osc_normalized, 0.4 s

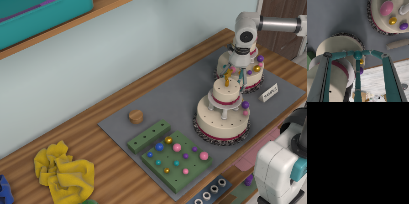R 437 -283 146, 1 2 -100, -74 -67 -2, 28, tips 0 -20 199, 17 10 200, -18 11 199. Camera -177 645 1158, 56 -44 -71, -65 -76 -4

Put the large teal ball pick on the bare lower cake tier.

[0.003, -0.001, -0.063, 0.000, 0.000, 0.000, 0.68, 0.000, -0.031, 0.007, 0.043, 0.014, 0.011, -0.045, 0.021, 0.010]
